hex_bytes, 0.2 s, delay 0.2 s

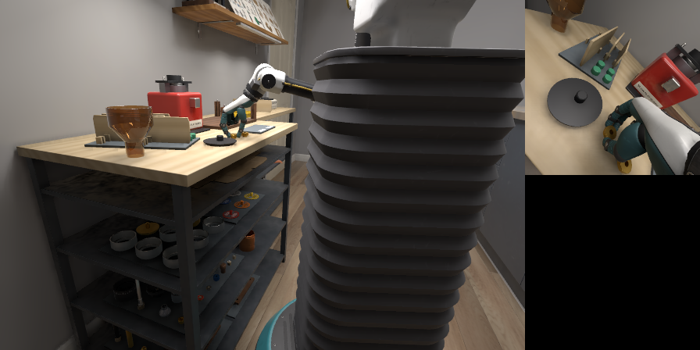R -98 168 941, 0 100 1, -99 -1 12, 17, tips 15 31 124, 24 62 125, 6 63 125, -10 40 63, -21 39 57. Base. Camera 1025, 1 32 95, 100 -2 0

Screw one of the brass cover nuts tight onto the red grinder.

78E89E64A7FD8027C8FCA8008008008008008008008008008018007EA7FD8027EF800800800
